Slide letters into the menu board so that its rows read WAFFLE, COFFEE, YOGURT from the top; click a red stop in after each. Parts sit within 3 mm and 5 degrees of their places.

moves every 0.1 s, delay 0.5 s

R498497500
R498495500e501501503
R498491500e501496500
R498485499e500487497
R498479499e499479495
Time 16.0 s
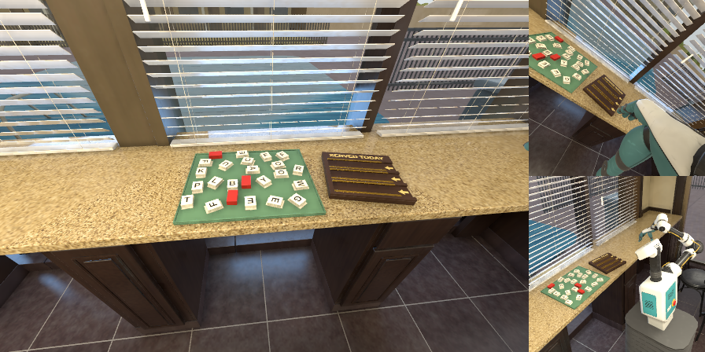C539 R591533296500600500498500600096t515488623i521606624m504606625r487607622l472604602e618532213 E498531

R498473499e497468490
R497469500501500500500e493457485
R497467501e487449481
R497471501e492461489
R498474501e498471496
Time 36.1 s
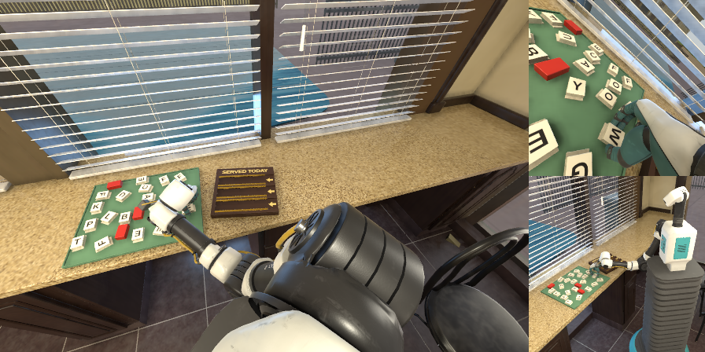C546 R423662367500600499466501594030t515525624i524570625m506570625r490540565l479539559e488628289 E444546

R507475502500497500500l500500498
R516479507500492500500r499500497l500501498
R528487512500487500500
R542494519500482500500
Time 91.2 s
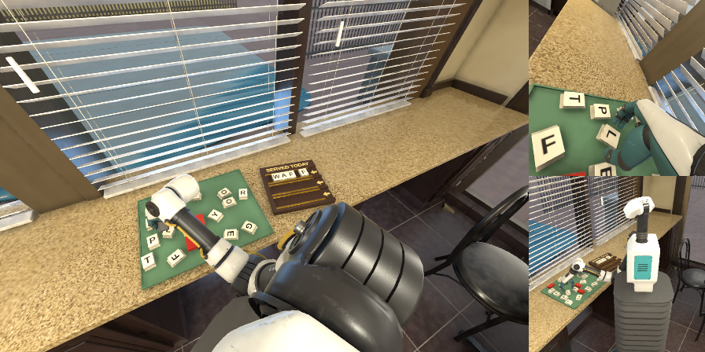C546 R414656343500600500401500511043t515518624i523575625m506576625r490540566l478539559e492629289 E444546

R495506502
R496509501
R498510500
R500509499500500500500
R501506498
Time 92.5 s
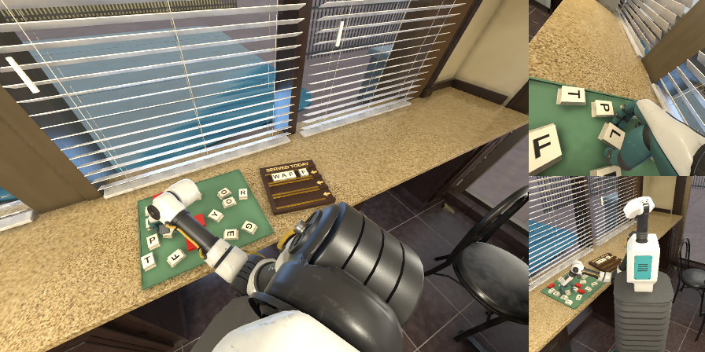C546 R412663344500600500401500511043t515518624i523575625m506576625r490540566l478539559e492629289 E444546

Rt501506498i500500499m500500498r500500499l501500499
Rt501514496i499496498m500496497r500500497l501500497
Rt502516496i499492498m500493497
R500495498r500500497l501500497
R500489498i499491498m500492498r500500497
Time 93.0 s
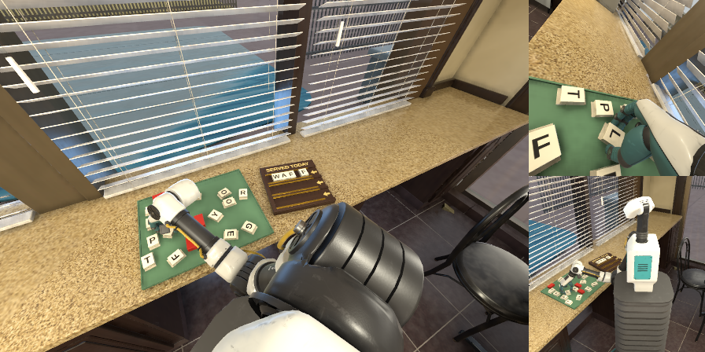C546 R412663344500600500401500511030t515523625i524569626m506568626r490540566l478539559e492629289 E444546

R501481499t501515496l501501498
R503475501r500500497l500500498
R509476505500498500500l500500498
R518482510500497500500r500501497l500500498
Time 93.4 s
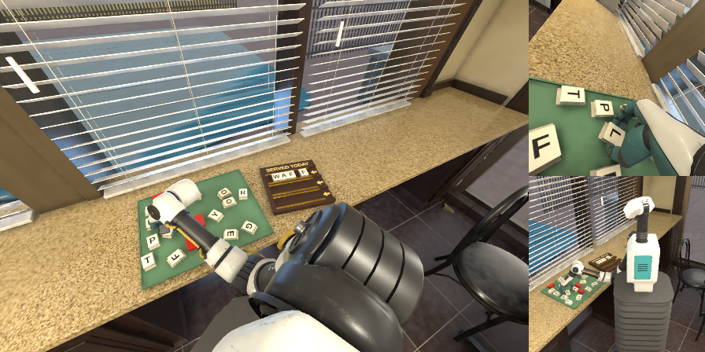C546 R412663344500600500401500511029t515526624i523570625m506570624r490540563l479539557e492629289 E444546

R530490517500495500500
R540496523500493500500
R549498529500491500500r499501499l500501499
R556498533499490500500
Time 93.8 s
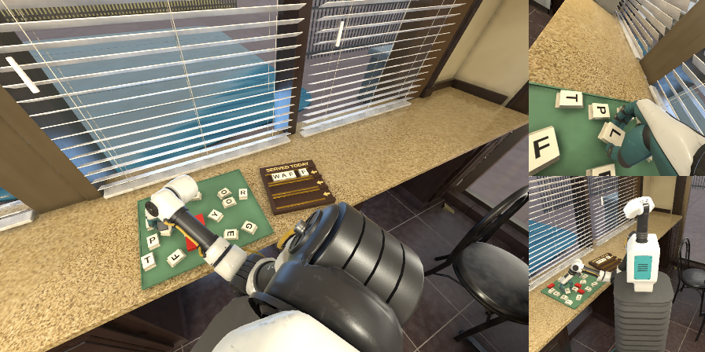C546 R413656344500600500401500511029t515525624i523569625m507569625r490540560l479539554e492628291 E444546

R561498537499489500500
R565498539500489500500r500501499l500501499
R567499540500489500500
R568498540500488500500
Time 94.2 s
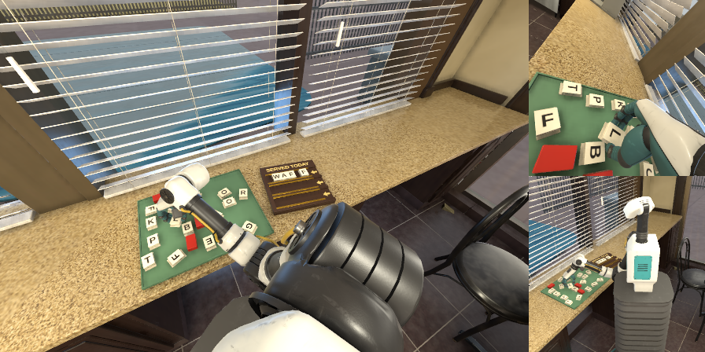C546 R425653352500600500400500504029t515526624i523569625m507569625r491541558l479539552e508628304 E444546

R567498541500488500500
R564497540500489500500
R560498537499490500500
R555498533499490500500
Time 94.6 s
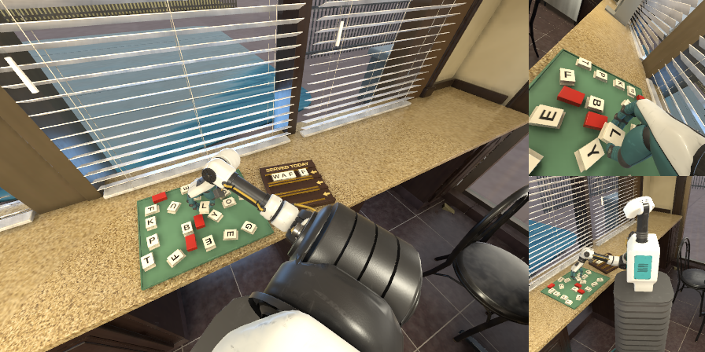C546 R449653366500600500401500489029t515526624i523569625m507569625r490542557l478541551e537613323 E444546

R547500528500491500500
R539500523500493500500
R529501516500495500500
R518500509500497500500
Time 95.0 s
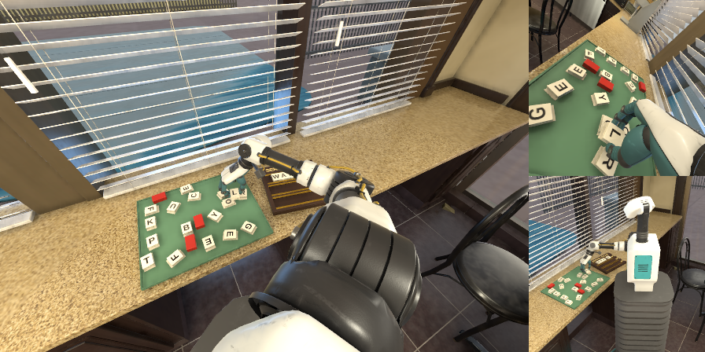C546 R474653381500600500403500474029t515526624i523569625m507569625r490542556l478541551e552592334 E444546

R508499503
R502498500500499499500
hold
hold
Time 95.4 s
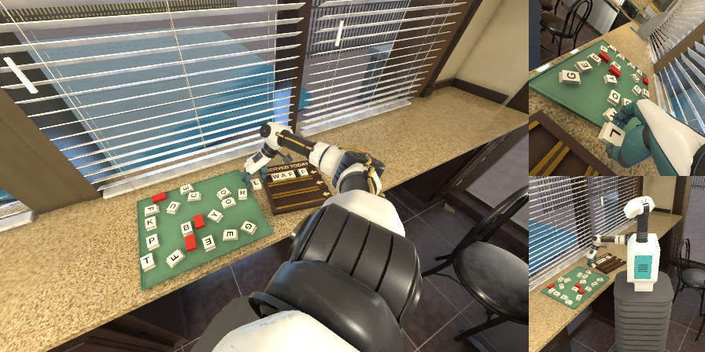C546 R492653392500600500407499464029t515526624i523569625m507569625r490542556l478541551e552587337 E444546

R500499499
hold
hold
hold
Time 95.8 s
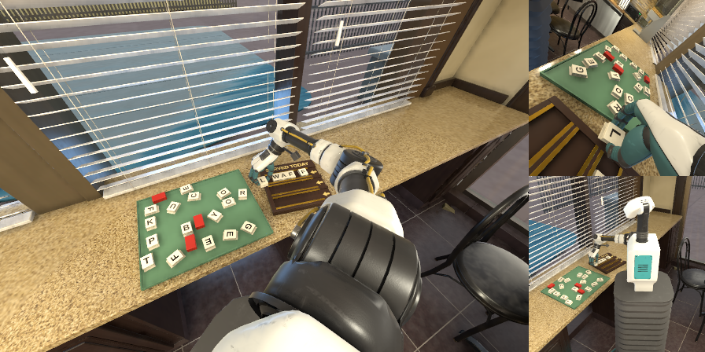C546 R496654394500600500408500461029t515526624i523569625m507569625r490542556l478541551e551587337 E444546

hold
R499497498
hold
hold
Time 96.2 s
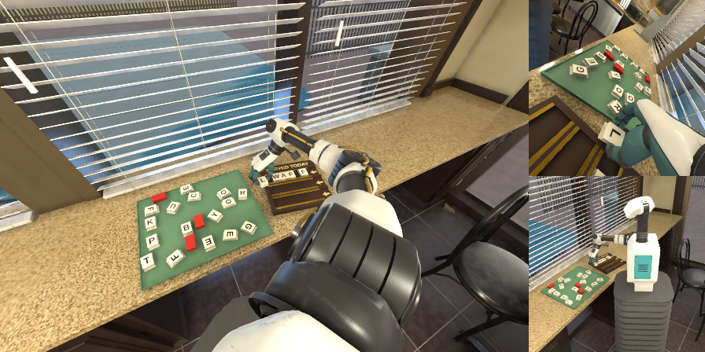C546 R496654394500600499408500461029t515526624i523569625m507569625r490542556l478541551e550587337 E444546

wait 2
B499496498
B498490494
B496482489
B494475485
B492470481
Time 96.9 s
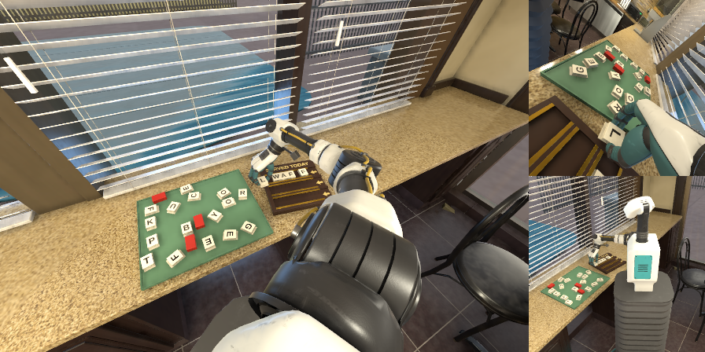C546 R496654394500600500408500461029t515526624i523569625m507569625r490542556l478541551e551587337 E444546

B491466479
B490463477
B490462477
B490463477
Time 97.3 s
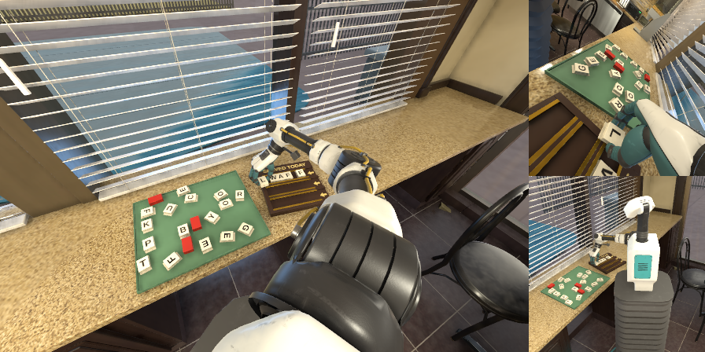C546 R497654395500600500408500461029t515526624i523569625m507569625r490542556l478541551e554588339 E444546

B491465478
B492468479
B493473483
B495479487
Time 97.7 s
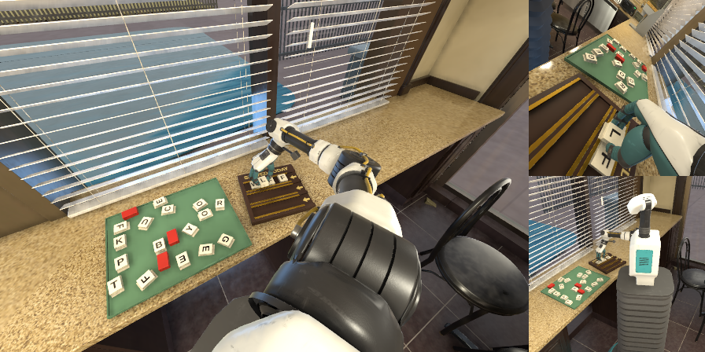C546 R496654394500600499408500461029t515526624i523569625m507569625r490542556l478541551e553587338 E444546

B497486491
B499494496
hold
Rt500515496i500492498m499493498r500501499l500501500
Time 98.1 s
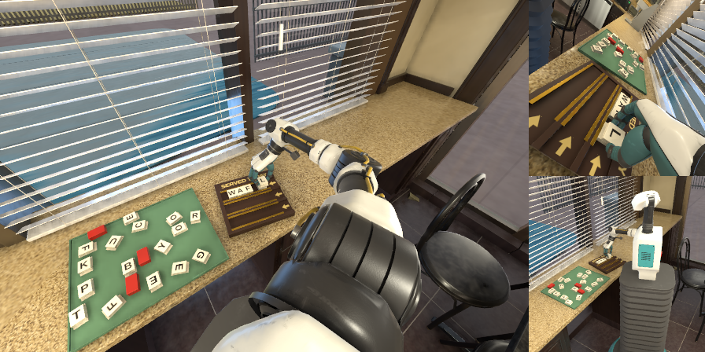C546 R495654394500600499408500461029t515526624i523569625m507569625r490542556l478541551e552587337 E444546

hold
hold
hold
hold
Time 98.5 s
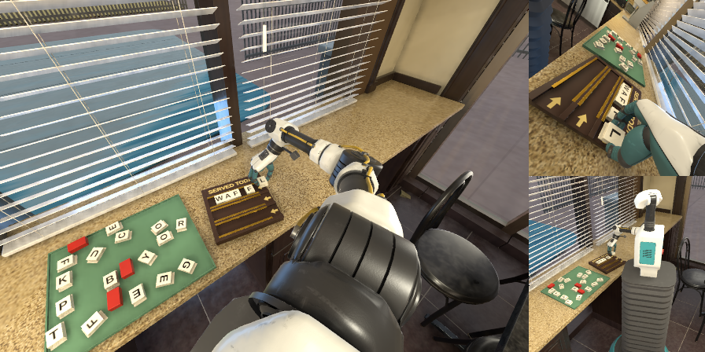C546 R495654393500600499408500461029t515526624i523569625m507569625r490542556l478541551e550587336 E444546

hold
hold
R500500498
R502502498500501500500
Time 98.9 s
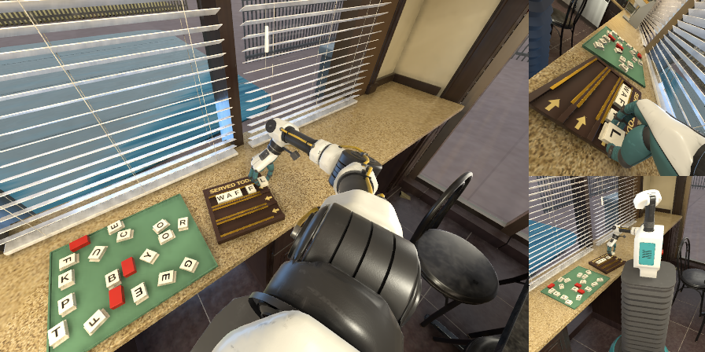C546 R496654394500600499408500461029t514526624i524569625m506570625r490543556l478542551e551587337 E444546

R503505499
R503506499501502500500
R501506499
R501504498
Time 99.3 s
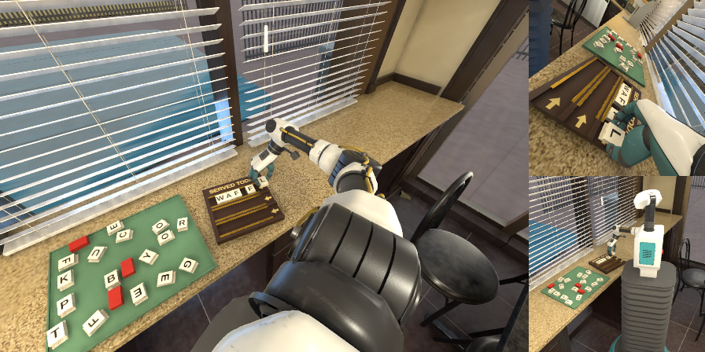C546 R496654394500600500408500461029t514526624i524569625m506570625r490543556l478542551e551587337 E444546

R499501498500500500500t502515497
hold
hold
R500498499
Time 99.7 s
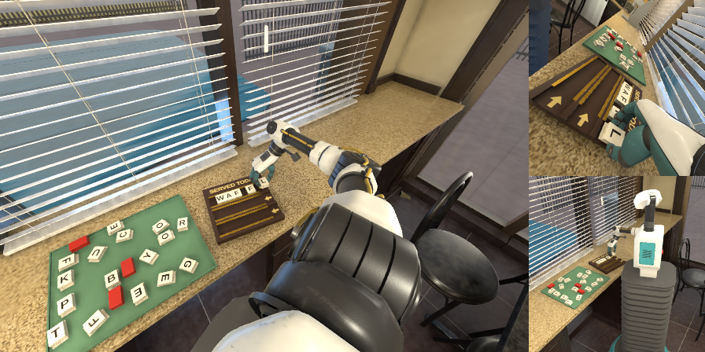C546 R497656394500600500407500463029t514526624i524569625m506570625r490543556l478542551e551588336 E444546

hold
hold
hold
R500499499
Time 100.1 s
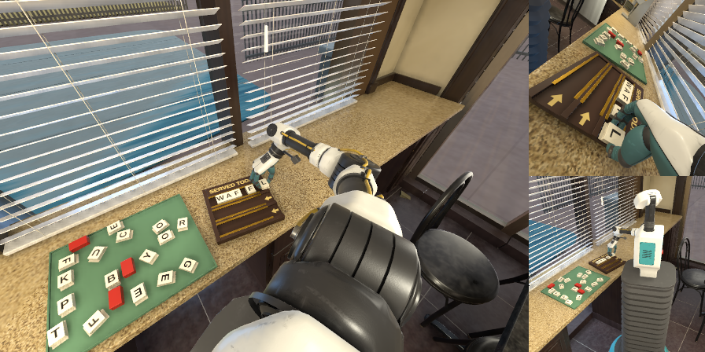C546 R497657394500600500407500463029t514525624i524569625m506570625r490543556l478542551e551589336 E444546

R500500499501500499500
R500501499t503515496
R499503498
R499504498
R500504498
R500502499
hold
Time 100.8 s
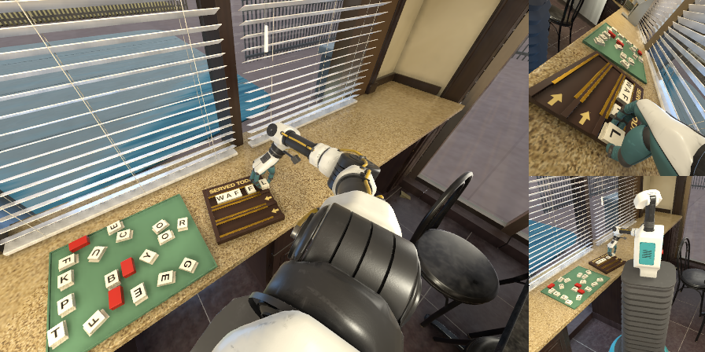C546 R497658394501600500407501463029t514525624i524569625m506570625r490543556l478542551e550589336 E444546

hold
hold
Rt501508498i499496499m500496499
Rt499500500i500499500m500499500
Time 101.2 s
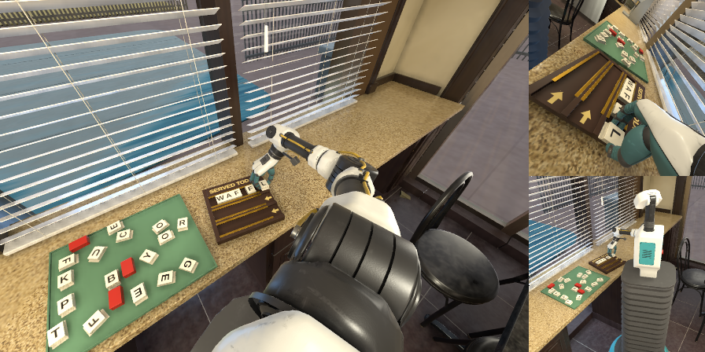C546 R497660394501600501407501463029t515525624i524569625m506570625r490543556l478542551e549591336 E444546

Rt500498500i500502500m500502500
Rt500496500i500504500m500505500
Ri500505500
Ri500502500
Rt500498500r500499501l500499501
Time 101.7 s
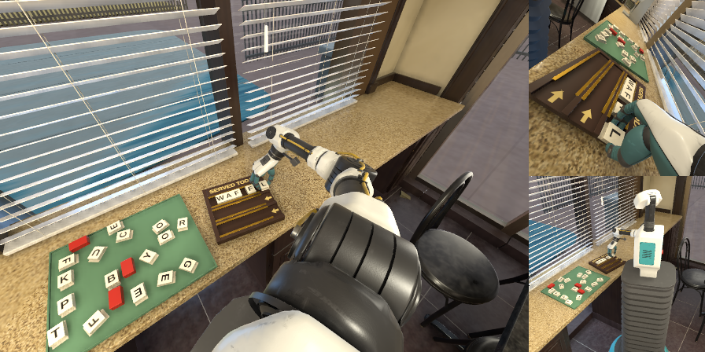C546 R497660394501600501407501463030t515525624i524570625m506570625r490543556l478542551e549591336 E444546

Rt500498500r500499502
R500497498l500499501
R499496498r500499502l501500501
R496496497r500498503l500500503
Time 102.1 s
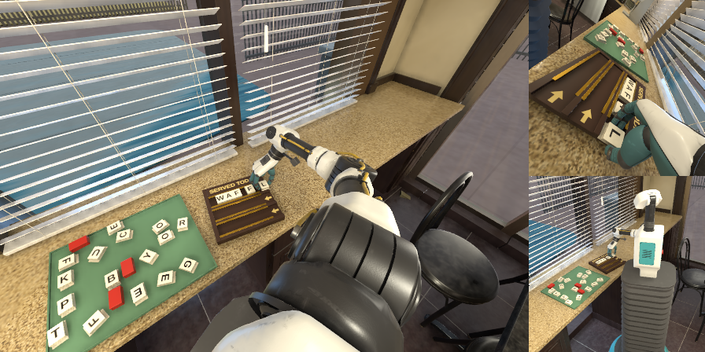C546 R497660394501600501407501463038t515521624i524574625m506574625r490543556l478542551e549591336 E444546

R491497495i500501500r500497503l501499503
R486498493r500498503l500499502
R483499491r500500502l501498503
R481499490r500500502
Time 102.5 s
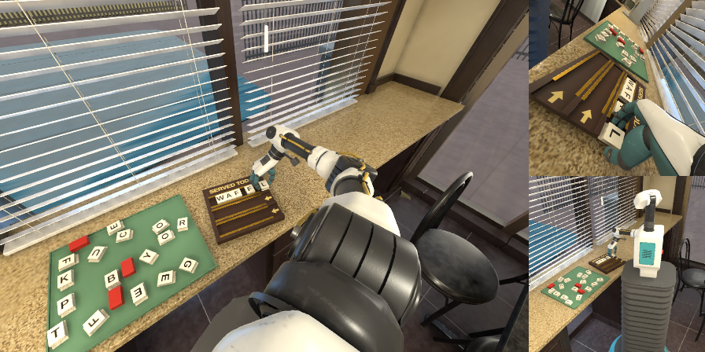C546 R497660394501600501407501463040t515519624i524574625m506575625r490542558l478541552e549591336 E444546

R482498490m500501500r500500502l501499502
R484497492l500500502
R488495494r500501501
R493490496r500501501
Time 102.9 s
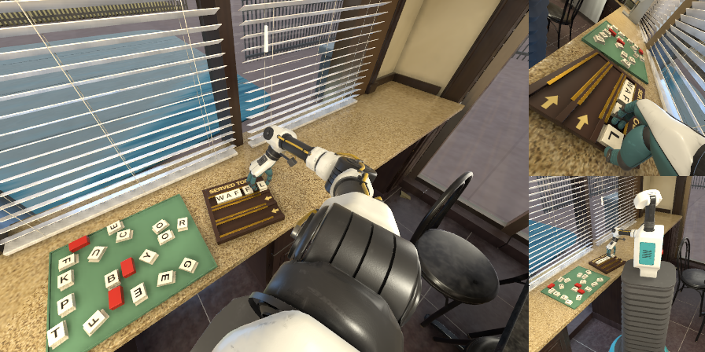C546 R492660392501600501407501463041t515519624i524575625m506574625r490539561l478540555e549592335 E444546

R497483497r500501501
R495481497500501500500r500500501
R489485495500504500500r500500501l500500501
R478491492500508500500r500500501
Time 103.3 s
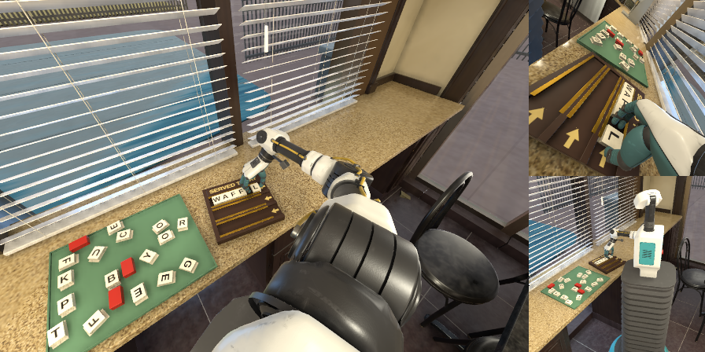C546 R486659390501600501407501463041t515519624i524575625m506575625r490539564l479539558e547595334 E444546

R467495489500512500500
R455498485500515500500
R445499482500519500500r500500501
R437499480500522501500
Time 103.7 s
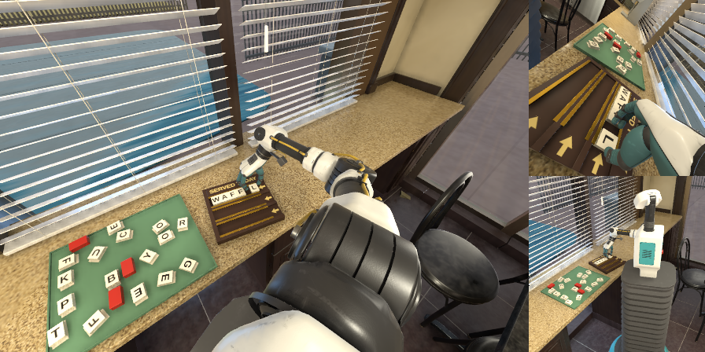C546 R484654389501600501406501465041t515519624i524575625m506575625r490540565l478539559e549592335 E444546

R431498479500525501500
R426498477500526501500
R424498476501527500500
R422499476501528500500
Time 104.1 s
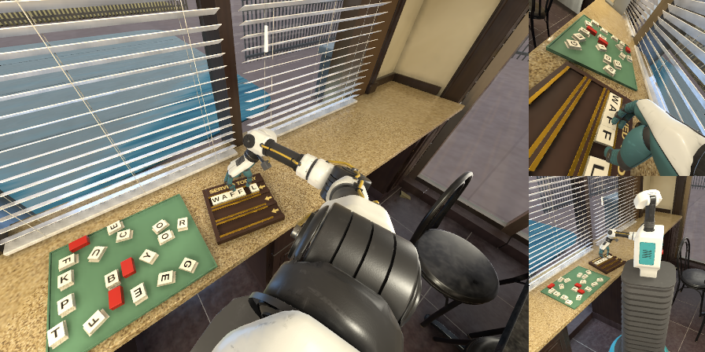C546 R468653384501600500401501484041t515519624i524575625m506575625r490540566l478539559e544600332 E444546

R422499476501528500500
R424499476500527500500
R428499477500526499500
R433499478501524499500
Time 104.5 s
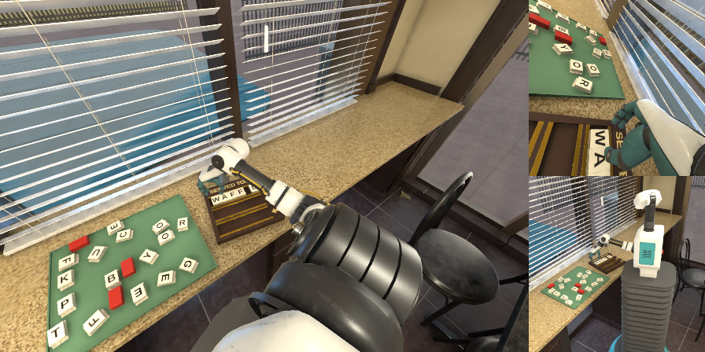C546 R441653377500600499402500517041t515519624i524575625m506575625r490540566l478539559e520619319 E444546

R440500480501522499500
R448501482501519500500
R457502485501516500500
R469501489501511500500
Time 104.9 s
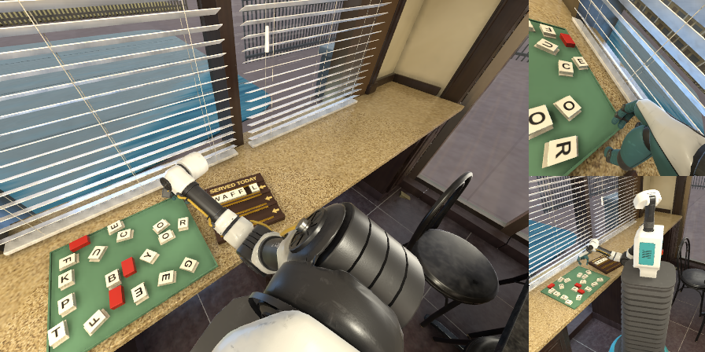C546 R412653369500600499415500552041t515519624i524575625m506575625r490540566l478539559e487622302 E444546

R481500493501507500500
R491500496
hold
hold
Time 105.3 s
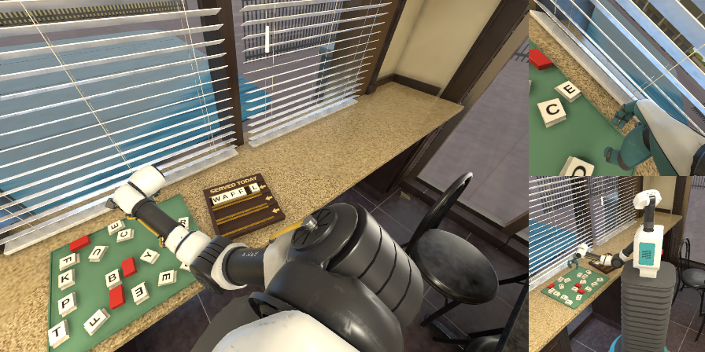C546 R391653363500600499431501572041t515519624i524575625m506575625r490540566l478539559e468614294 E444546

hold
hold
hold
hold
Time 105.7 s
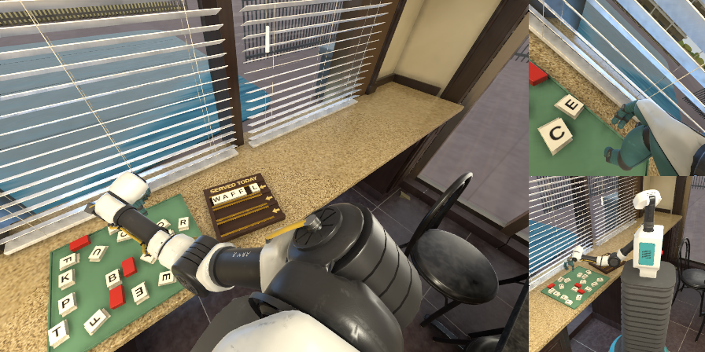C546 R385654361500600500436500577041t515519624i524575625m506575625r490540566l478539559e463611293 E444546

R501499499
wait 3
B500501500
B503509500
B509522499
B514537499
B517547499
B519550499
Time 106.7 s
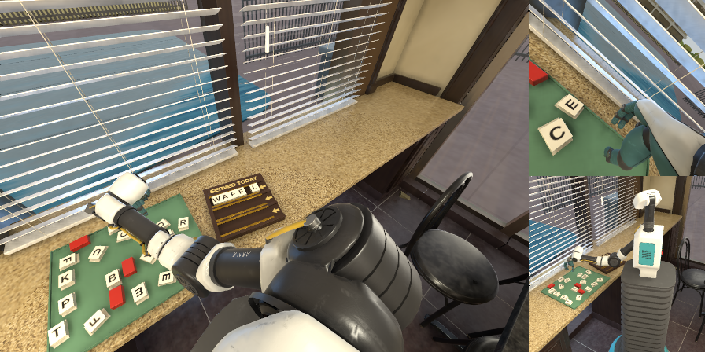C546 R385654361500600500435500576041t515519624i524575625m506575625r490540566l478539559e463611293 E444546

B518545499
B513534499
B507518500
hold
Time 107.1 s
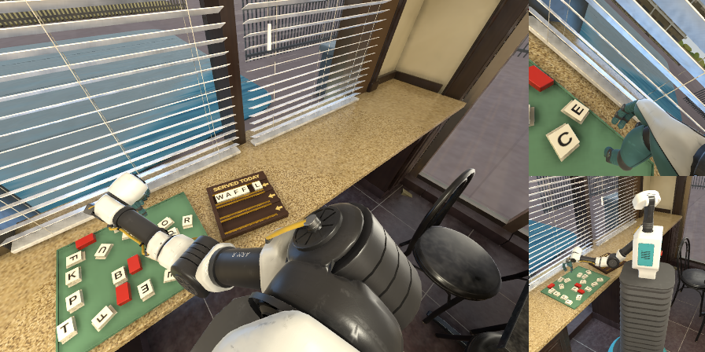C546 R384654359500600500435500576041t515519624i524575625m506575625r490540566l478539559e458611288 E444546

hold
hold
hold
hold
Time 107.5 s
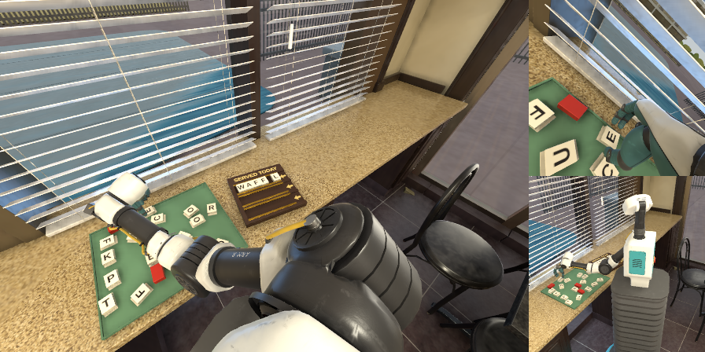C546 R387654362501600500435500576041t515519624i524575625m506575625r490540566l478539559e467612295 E444546

hold
hold
hold
hold
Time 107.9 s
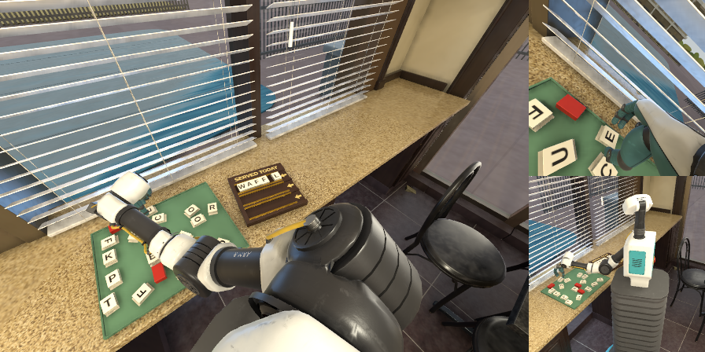C546 R385654361500600500436500576041t515519624i524575625m506575625r490540566l478539559e462611292 E444546

hold
Rt500498500i499502500m500501500
R501497499500499500500t500496500i499504500m500504500
R504496501500497500500t500496500
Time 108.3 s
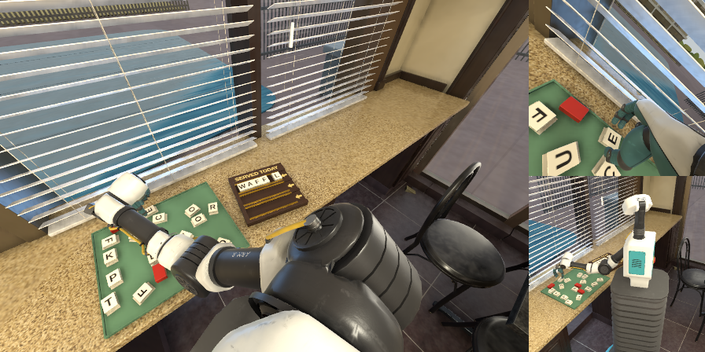C546 R386654361500600500435500576041t515519624i524575625m506575625r490540566l478539559e464611293 E444546

R515495507500492500500
R527496514500486500500
R541497522500479500500
R550498527500474500500
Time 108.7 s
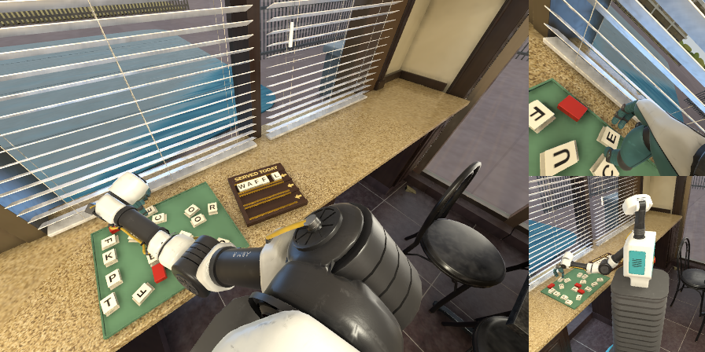C546 R385654361500600500435500576043t515518624i524576625m506576625r490540566l478539559e463611293 E444546

R559498531500469500500
R564498533500465500500
R567497535500463500500
R567498536500464500500
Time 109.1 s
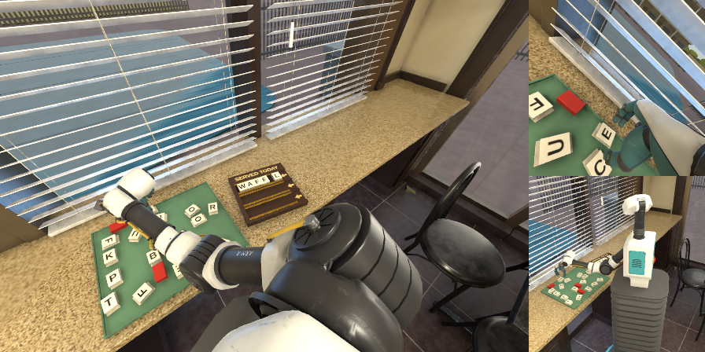C546 R393653365500600500426500567049t515515624i523579625m506579625r490540566l478539559e472616298 E444546

R565498535500465500500
R561499533499467500500
R551499528499472501500
R542499522499477501500
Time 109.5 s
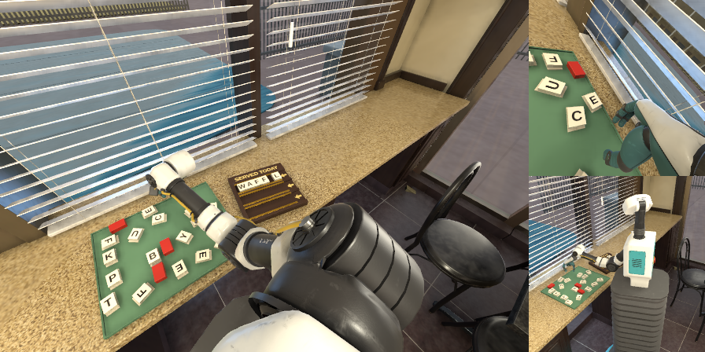C546 R415653377500600500405500531049t515515624i523579625m506579625r490540566l478539559e493618315 E444546

R529500514500484500500
R517499507500491500500
R507499502500496500500
hold
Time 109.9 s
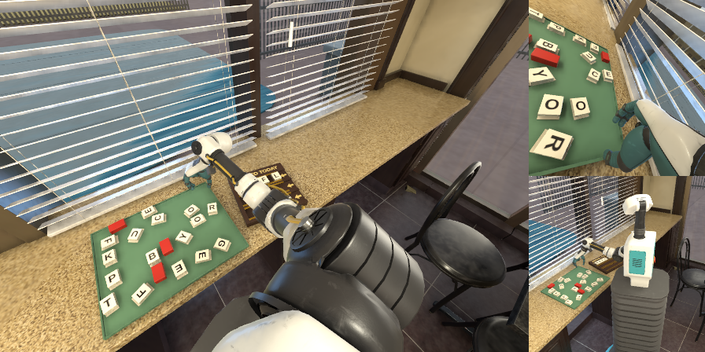C546 R439653390501600501401501486049t515515624i523579625m506579625r490540566l478539559e507607331 E444546

hold
hold
B500500501
B501502509
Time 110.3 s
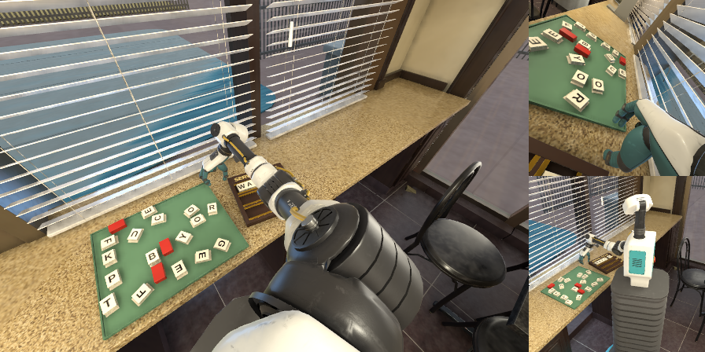C546 R449654395499600500406499467049t515515624i523579625m506579625r490540566l478539559e507602335 E444546

B502504525
B503507542
R498498497 B504510556
B505512565
B505512568
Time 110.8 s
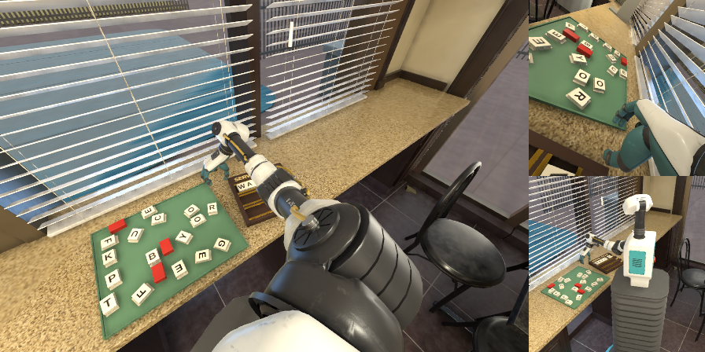C546 R449654396500600500406500466049t515515624i523579625m506579625r490540566l478539559e506602336 E444546

B504511566
B504510558
B503508546
B502505530
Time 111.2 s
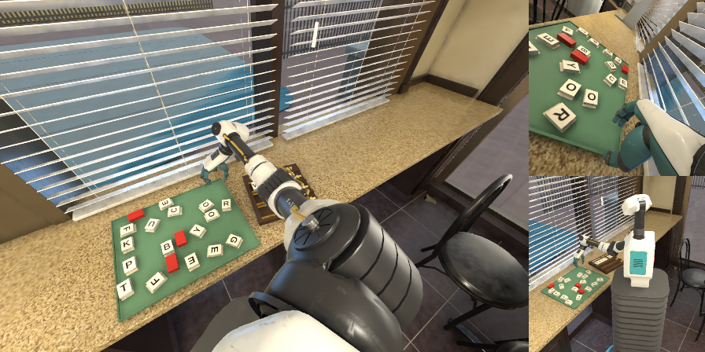C546 R449654395499600500406499467049t515515624i523579625m506579625r490540566l478539559e503602335 E444546

hold
hold
hold
hold
